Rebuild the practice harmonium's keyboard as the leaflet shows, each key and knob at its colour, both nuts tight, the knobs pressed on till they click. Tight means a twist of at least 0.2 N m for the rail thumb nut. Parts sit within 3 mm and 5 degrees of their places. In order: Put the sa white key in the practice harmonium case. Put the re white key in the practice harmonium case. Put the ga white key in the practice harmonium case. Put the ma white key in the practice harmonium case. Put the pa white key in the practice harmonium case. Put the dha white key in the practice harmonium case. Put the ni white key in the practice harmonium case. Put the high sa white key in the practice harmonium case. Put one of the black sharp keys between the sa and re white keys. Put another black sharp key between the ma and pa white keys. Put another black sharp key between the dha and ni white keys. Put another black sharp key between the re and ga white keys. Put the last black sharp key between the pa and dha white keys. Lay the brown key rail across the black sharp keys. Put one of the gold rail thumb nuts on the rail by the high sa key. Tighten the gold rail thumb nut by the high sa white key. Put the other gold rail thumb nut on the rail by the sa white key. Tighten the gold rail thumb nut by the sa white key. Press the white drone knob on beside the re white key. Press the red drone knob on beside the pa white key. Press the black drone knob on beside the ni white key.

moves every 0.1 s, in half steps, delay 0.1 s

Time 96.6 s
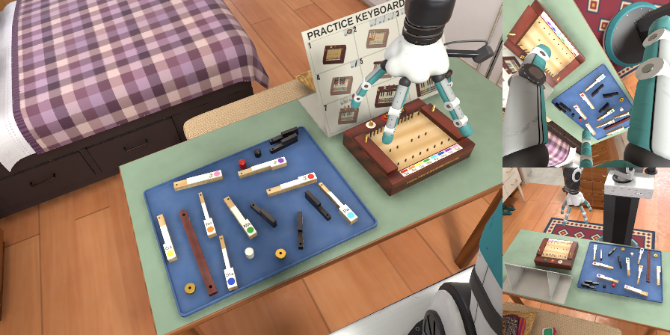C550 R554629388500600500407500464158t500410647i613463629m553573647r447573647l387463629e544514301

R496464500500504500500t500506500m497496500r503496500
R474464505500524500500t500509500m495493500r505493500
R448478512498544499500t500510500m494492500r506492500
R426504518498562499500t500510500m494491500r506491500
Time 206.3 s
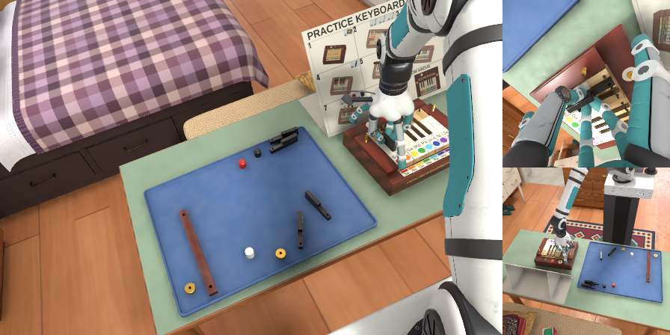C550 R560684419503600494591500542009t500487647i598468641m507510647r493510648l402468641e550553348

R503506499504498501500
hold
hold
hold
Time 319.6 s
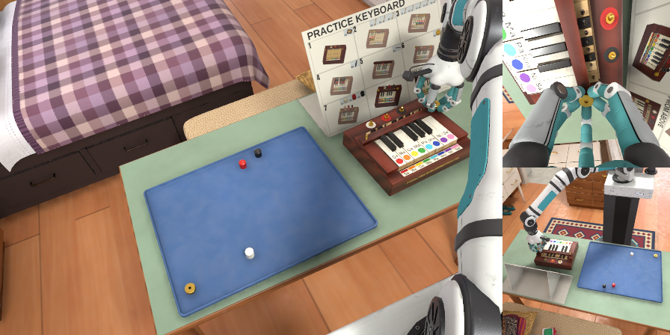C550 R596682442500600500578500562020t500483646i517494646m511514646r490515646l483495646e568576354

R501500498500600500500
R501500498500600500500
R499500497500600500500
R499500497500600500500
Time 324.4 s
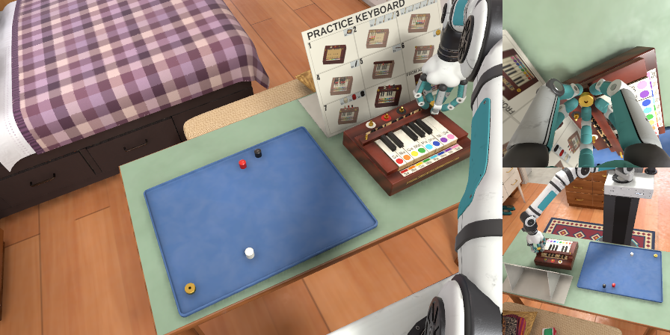C550 R596682442500600500423500436029t500477646i522493646m514519646r487518647l479493646e568577354

hold
hold
R501500498500506500500r500499500
R501500498500510500500t500504500i496501500m498497500r502496500l503501500
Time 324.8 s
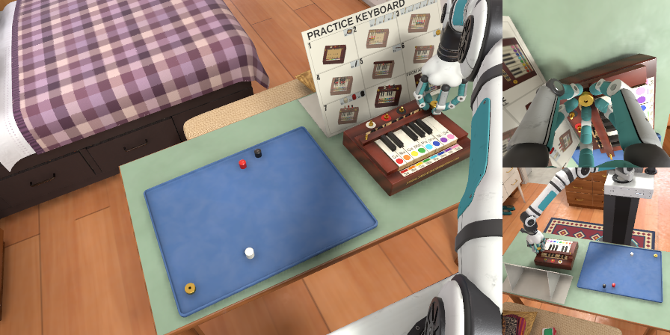C550 R596682442500600500424500435029t500477646i522493646m514519646r487518647l479493646e568576354

R501500498500516500500r503496500
R501500498500530500500t500505500i496502500m498497500r503496500l504501500
R499500497502560501500t500505500i495502500m497496500l504502500
R499502497502588501500t500499500i495502500r500499499l504502500
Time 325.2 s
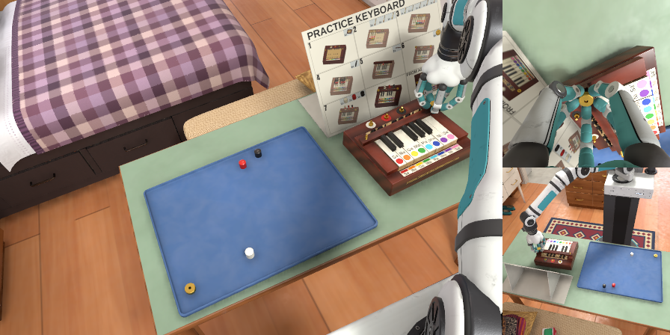C550 R596682442500600500409500458023t500481647i518494647m512516646r489516648l482494647e568576354

R501502498500600500500t500499499i500500499m497496500l499500500
R501502498498602499500t500504498i496502497m498497498r503495497l504501498
R499502497500602500500t500509497i491503495m495493495r507490495l509502495
R500500500500602500500t500512495i486505492m492490492r510486492l515504492
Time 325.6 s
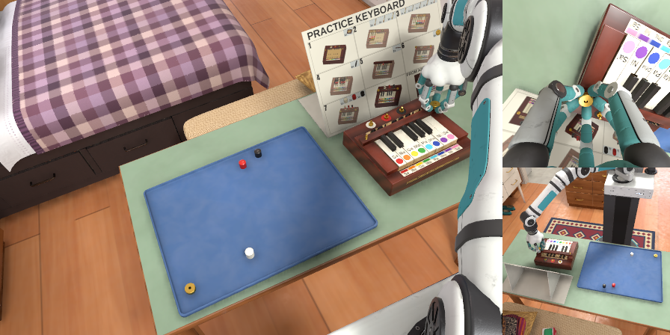C550 R596682442500600500406500533021t500482647i517494646m511514647r490515647l482495647e568576354

R501500498500602500500i486505492m491490492r509486492
R501500498500604500500
R501500498500604500500m491490493
R501498498500602500500
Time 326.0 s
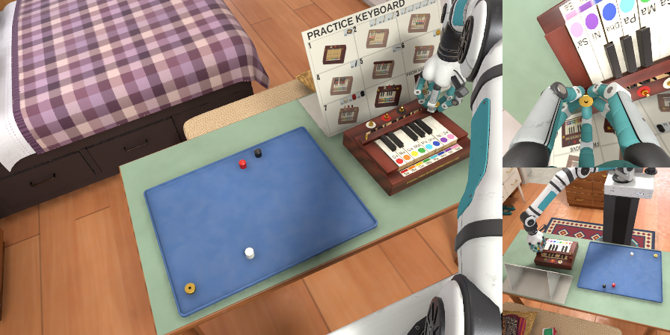C550 R596682442500600500457500590020t500483647i516494646m511514646r490515647l483495646e568577354

R501498498502602501500
R501500498502602501500
R501500498500602500500
R501498498500604500500
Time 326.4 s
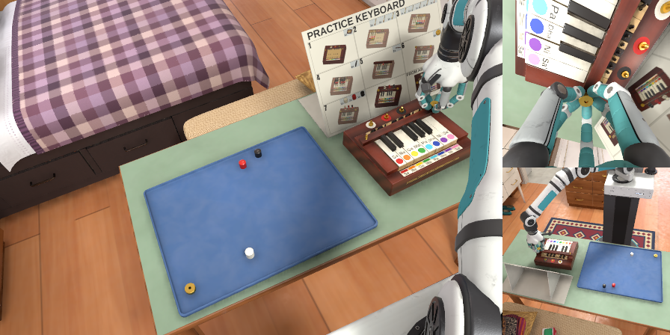C550 R596682442500600500534500594020t500482647i516494646m512514646r490515647l483495646e568576354

R501498498500596500500
R501498498500576500500
R499498497500560500500t500511494i487506492m490491493
R499498497500554500500
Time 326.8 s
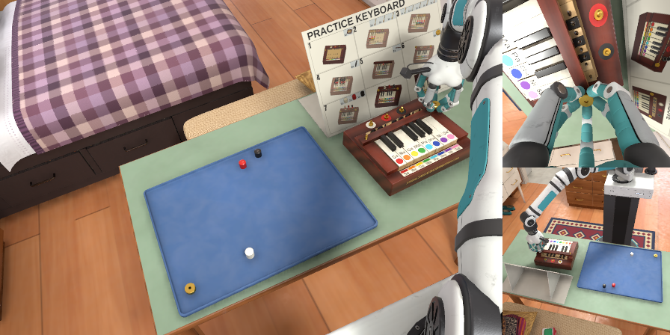C550 R596682442500600500581500558020t500483647i516493646m512513646r491516647l483496646e568577354

R501498498500552500500i488508493m489492493r507485491l513502493
R501498498502554501500r506484491l513499493
R501498498502554501500
R501498498500554500500i488510493m488493494r504483492l514497494
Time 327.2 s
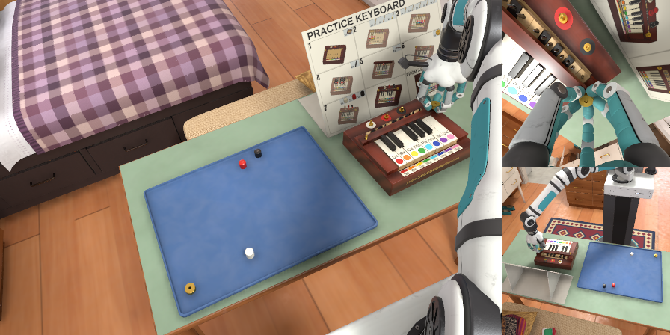C550 R596682442500600500598500521019t500483646i516492646m512513646r493516647l482498646e568576354

R501498498500554500500
R499498497500554500500i488511492m488494494r503482491l514496493
R499500497500554500500
R499500497500554500500i489512492l515495493
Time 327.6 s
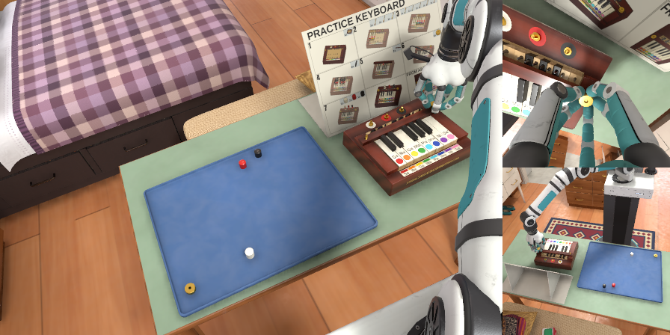C550 R596682442500600500598500480019t500483647i516493646m512513646r493516647l482498646e568577354

R499498497500554500500
R499498497500554500500t501511494m488495494r502481491l515494493
R501500496500554500500t501511494i489513492m487495494r500480491l514498493
R500500496500554500500
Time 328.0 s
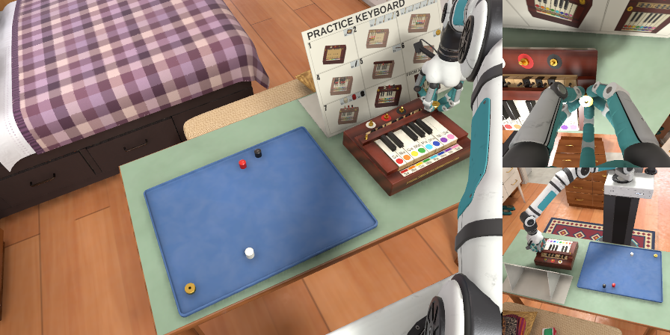C550 R596682442500600500582500443019t500482647i516495646m512513646r494517647l482495646e568577354

R500500496500556500500
R499500497500556500500i488508492m490494494l514502493
R499500497500546500500t501512493i487503493l513504493
R498500499500526500500t501513494i486502493m493492495l512503494
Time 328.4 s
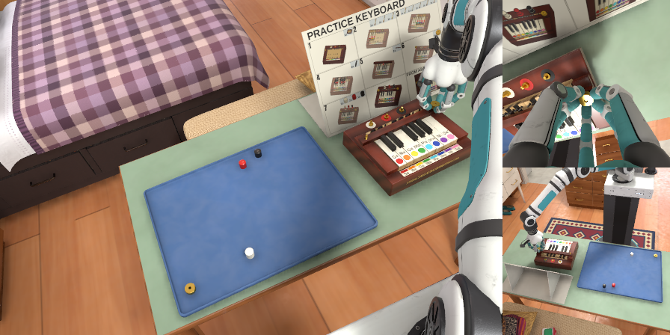C550 R596682442500600500555500416019t500482647i518498646m509515646r489514647l483494646e568576354

hold
hold
Rt501513493i486503493r505484491
R499500497500510500500
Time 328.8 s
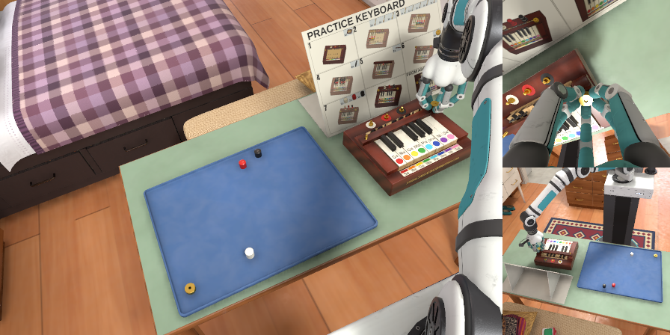C550 R596682442500600500552500415019t500482647i518497646m510515646r489514647l483495646e568576354

R499500497500532500500
R499500497500550500500
R499500497500558500500
R501500498500560500500
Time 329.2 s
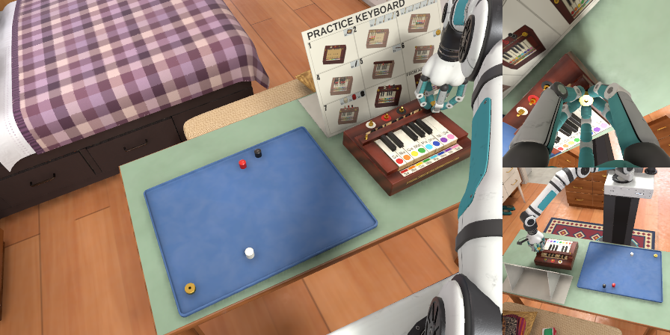C550 R596682442500600500522500402019t500482647i517494647m512514647r489514647l483496646e568576354

R501500498500558500500t501513493i486506492r506485491l512499495
R501502498500548500500
R501502498500528500500t501513493i487509492m489494494r508486491l512495495
Rt501512493i487511491m487496494l513495494
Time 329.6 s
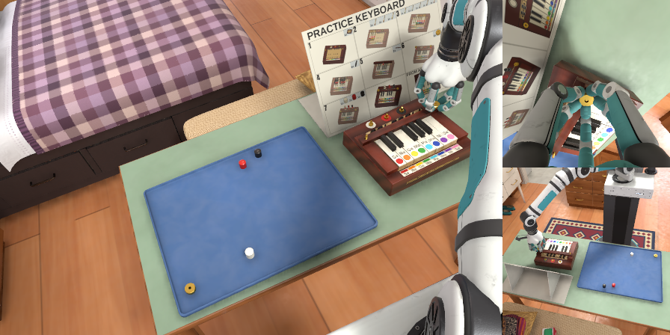C550 R596682442500600500490500401019t500483647i516491646m513513647r489514647l483497646e568576354

hold
Rt501512493i489512492r507484491l511499494
R500500496500498500500t501507496i493506496m493496497r504490495l507500497
R500500496500494500500t500501500i499501500m499499500r501498500l501500500
R500500496500488500500t500499500i500499500m501500500r500501500l499500500
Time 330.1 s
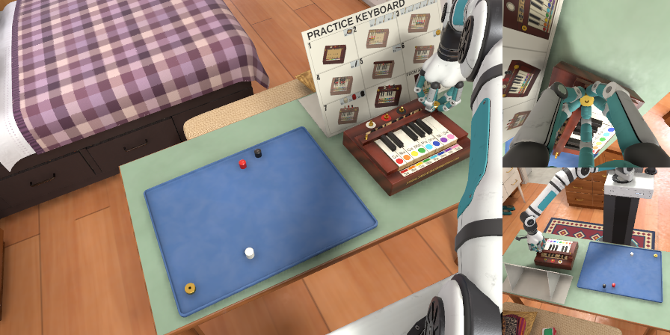C550 R596682442500600500490500400020t500483646i516492646m514513647r490515647l483494646e568576354

R501500496500482500500i501500500m500501500
R501494498500482500500t500500499r499501499l499500499
R501474498t500500499i501500499m500502499
R490456492501490498500t500497499i504499499m502504499r498503499l496499499
